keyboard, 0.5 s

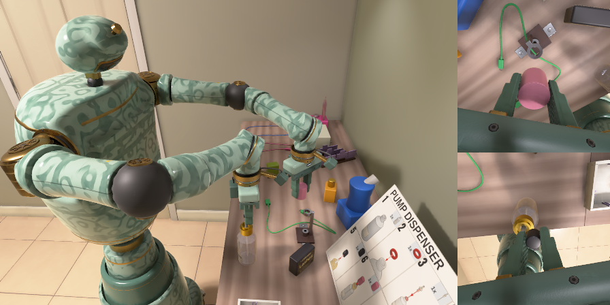R 20 564 600, 0 100 -1, 3 -1 -100, 18. L 184 583 723, 1 100 0, -83 1 -56, 35. Base. Camera 755, -3 52 86, 100 6 0

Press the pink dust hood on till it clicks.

R> a6 r1 w15 x7 L> x6
